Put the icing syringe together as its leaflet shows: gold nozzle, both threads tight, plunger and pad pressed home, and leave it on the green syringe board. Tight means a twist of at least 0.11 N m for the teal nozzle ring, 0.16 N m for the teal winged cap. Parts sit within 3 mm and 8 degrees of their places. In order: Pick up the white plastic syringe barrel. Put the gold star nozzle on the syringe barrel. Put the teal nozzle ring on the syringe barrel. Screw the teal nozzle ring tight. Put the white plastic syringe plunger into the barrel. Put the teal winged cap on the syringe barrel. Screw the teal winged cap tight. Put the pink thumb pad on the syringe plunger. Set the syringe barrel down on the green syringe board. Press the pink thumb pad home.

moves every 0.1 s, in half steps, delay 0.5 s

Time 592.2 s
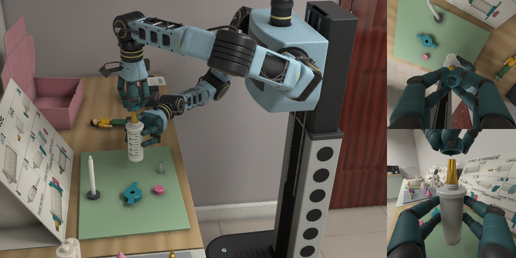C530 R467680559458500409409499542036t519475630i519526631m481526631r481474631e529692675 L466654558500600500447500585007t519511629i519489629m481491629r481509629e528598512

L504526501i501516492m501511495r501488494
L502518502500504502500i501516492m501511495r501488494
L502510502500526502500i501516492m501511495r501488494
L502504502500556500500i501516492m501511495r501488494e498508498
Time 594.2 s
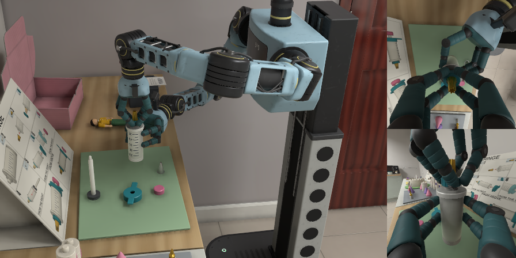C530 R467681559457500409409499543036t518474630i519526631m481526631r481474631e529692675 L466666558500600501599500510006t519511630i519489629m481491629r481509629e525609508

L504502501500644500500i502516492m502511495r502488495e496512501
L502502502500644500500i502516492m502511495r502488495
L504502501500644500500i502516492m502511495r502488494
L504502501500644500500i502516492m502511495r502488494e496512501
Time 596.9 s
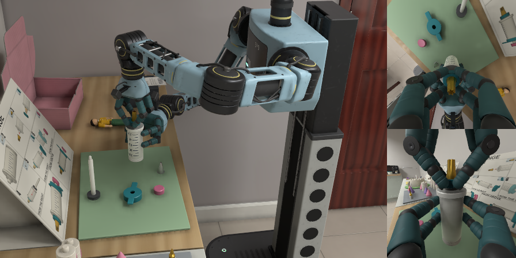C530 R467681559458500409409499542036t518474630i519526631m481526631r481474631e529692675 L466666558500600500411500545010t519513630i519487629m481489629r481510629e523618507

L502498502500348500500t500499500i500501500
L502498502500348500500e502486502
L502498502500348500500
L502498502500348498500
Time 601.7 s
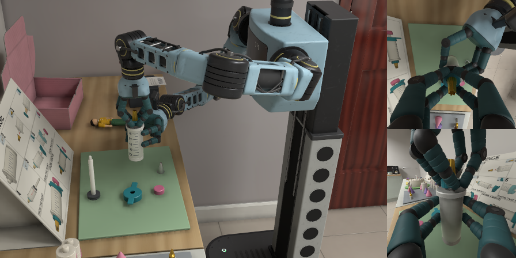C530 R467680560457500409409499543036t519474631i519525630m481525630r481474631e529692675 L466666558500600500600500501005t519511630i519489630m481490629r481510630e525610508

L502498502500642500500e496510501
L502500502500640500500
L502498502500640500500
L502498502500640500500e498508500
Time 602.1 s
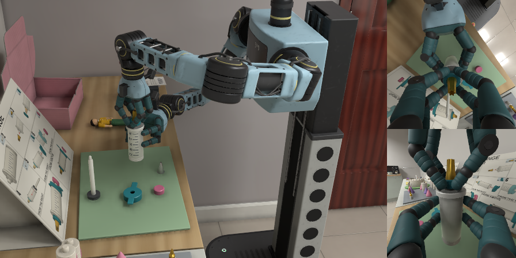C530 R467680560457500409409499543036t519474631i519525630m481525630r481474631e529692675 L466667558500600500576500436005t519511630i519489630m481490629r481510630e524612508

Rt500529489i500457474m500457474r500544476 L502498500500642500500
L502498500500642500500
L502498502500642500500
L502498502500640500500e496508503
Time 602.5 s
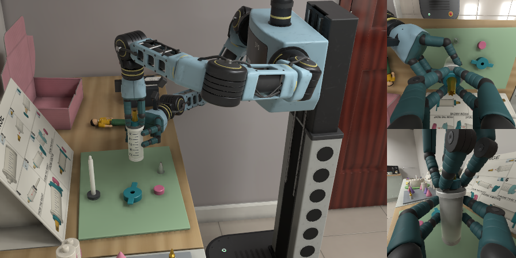C530 R467680559457500409410499543036t519474631i519525630m481525630r481473631e529692675 L466667558500600500506500400005t520511630i519489630m481490629r481510630e524614508

L502498502500640500500
L502498502500640502500
L502498502500638502500e498506500
L502498502500618502500
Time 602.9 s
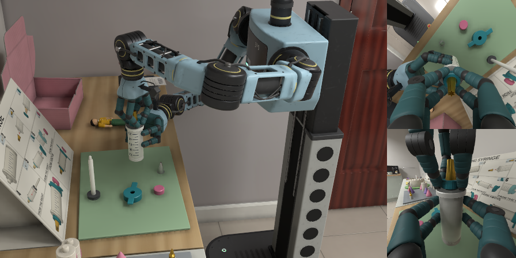C530 R467680559457500410410499543036t519474631i519525630m481525630r481474631e529692675 L466667558500600501431501428005t520511630i519489630m481490629r481510630e524616507

L502498502500594500500
L502498502500558500500
hold
Lt499493497i500513494m500511495r500487494
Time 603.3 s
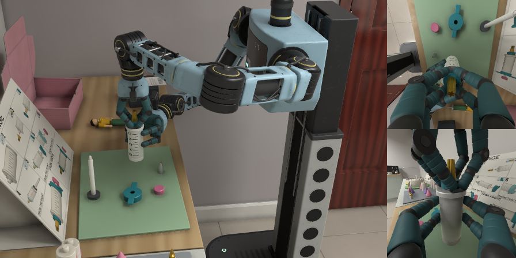C530 R467680559457500410410499543036t519474631i519525630m481525630r481474631e529692675 L466667558501600500400501500005t520511630i519489630m481490629r481510630e523617507

Lt499495498i500511496m500509496r500490496
hold
Lm500509496
hold
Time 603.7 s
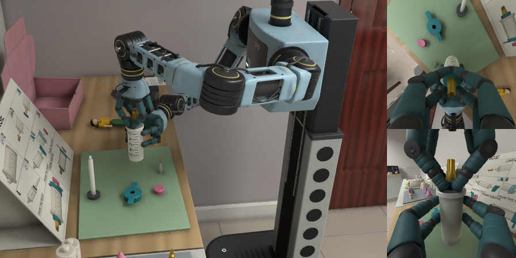C530 R467680560457500410410499543036t519474631i519525630m481525630r481474631e529692675 L466667558501600500413501548005t520511629i519489630m481490629r481510630e523618507

Lt499496498i500509496m500507497r500492496
Lt500499499i500503499m500502499r500497499
L502498502500496500500t500501500i500499500m500499500r500501500
L502496502500474500500t500503500i500497500m500497500r500503500
L503496504500442500500t500505500i500495500m500496500r500505500
L503496506500406500500t499515500i500485500m500485500r500516500e499490504
L501498508498380500500t499514501i500483500m500483500r500518500
L499498508498364500500t499509501i500488500m500489501r500511501
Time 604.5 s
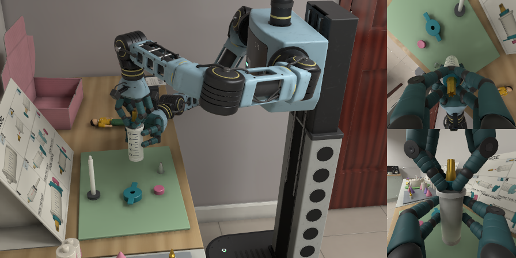C530 R467680559457500409409499543036t519474631i519525630m481525630r481474631e529692675 L466667558501600500413500550008t519512630i519488630m481489630r481511630e523618507

L495500507498358500500i500496500r500504500e492490513
L491500505500356500500i500501500
L488498502500356500500r500499500
L488498500500356500500e493492511
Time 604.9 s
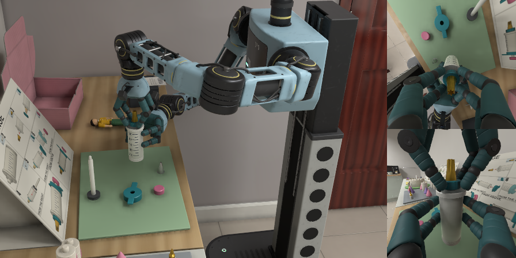C530 R467681559458500409409499542036t519474631i519525630m481525630r481474631e528692675 L466666559500600500400500508033t519525630i519476631m481477630r481524631e523617508

L487498496500360500500e493490511
L487500494500380500500e497488508
L487500492500406500500
L491498495500442500500
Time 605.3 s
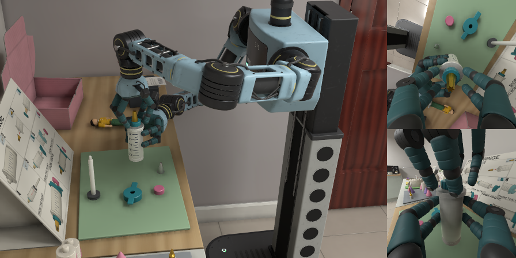C530 R467680559458500409409499542036t519474631i519525630m481525630r481474631e529692675 L465667559500600500420500440040t518528631i519472631m481472631r481528631e523616509

L497498496500470500500
hold
hold
hold
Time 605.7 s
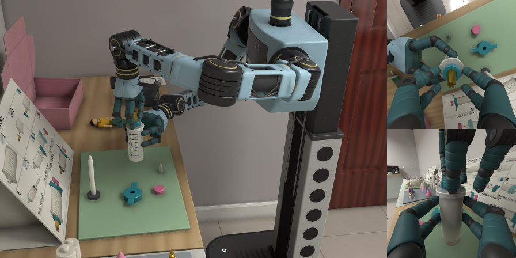C530 R467680559458500409409499542036t519474631i519525630m481525630r481474631e529692675 L462667558501600501490501401039t518528631i519472631m481472631r481528631e522614510

hold
hold
hold
hold
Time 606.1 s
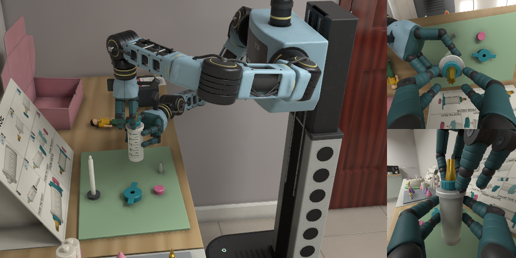C530 R467680559458500409409499542036t519474631i519525630m481525630r481474631e529692675 L462667558501600501503501400039t518528631i519472631m481472631r481528631e522614511

L502500502500502500500t500488500i500511500m500512500r500489500
hold
L502498502500504500500t500489500i500512500m500512500r500488500
L503498504500506500500t500496498i500508498m500506498r500494498
L503500506500518500500t500485493i500525489m500519490r500481491
L503500508500530500500t500475487i500539478m500531480r500470481
L503500508500540500500t500473486i500540476m500529480r500471481
L503498508500544500500t500470485i500542474m500524484r500475483
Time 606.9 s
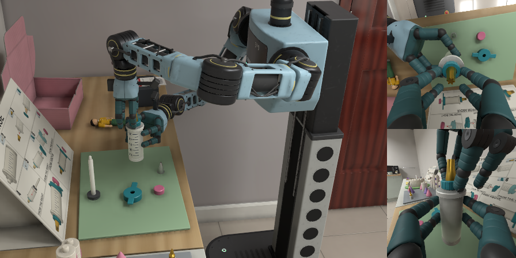C530 R467680560458500409409499542036t519474631i519525630m481525630r481474631e529692675 L462667558501600501502501400028t518521632i519477631m481479631r481521631e522614510

L503498510500546502500r500476484
L503498510500546502500t500475489i500537480m500518490r500482489
L505498509498546502500t500478492i500533484m500514493r500486493
L505498509498546500500t500481493i500529487m500510495r500489495e499498504
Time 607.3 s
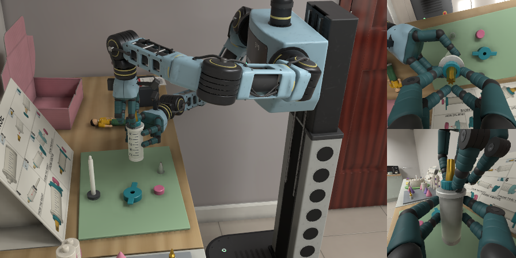C530 R467680560457500409409499543036t519474631i519525630m481525630r481474631e529692675 L462667558501600501494501400026t518521631i519479631m481495625r481506626e522614511

L505498507500546500500t500485495i500523491m500505498r500495498e499494504
L505498507500546500500e497498505
L507500507500546500500e498502502
L507500507500546500500
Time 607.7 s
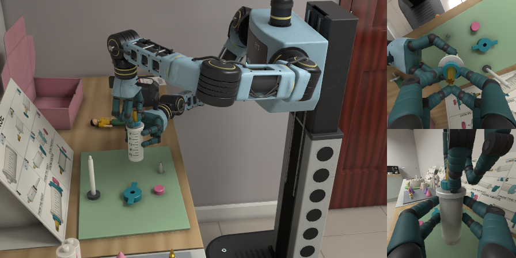C530 R467680560457500410410499543036t519474631i519525630m481525630r481474631e529692675 L462667560501600501468501405025t518520630i519479631m481495625r481505626e521615511

L507500507500546500500
L507498507500546500500
L509498507500546502500
L509498505500546502500
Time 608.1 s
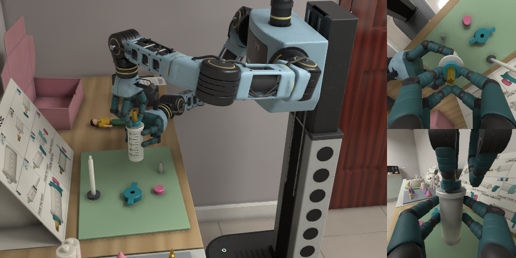C530 R467680560457500410410499543036t519474631i519525630m481525630r481474631e529692675 L462667561501600500441501419026t518521631i519478631m481494626r481506627e521615511

L509498505500546500500
L509500505500546500500
L509500505500546500500t500482494i500527488m500510495r500490495
Rt500530488r500544475 L511500505500546500500t500479492i500531485m500514492r500486492e502498498
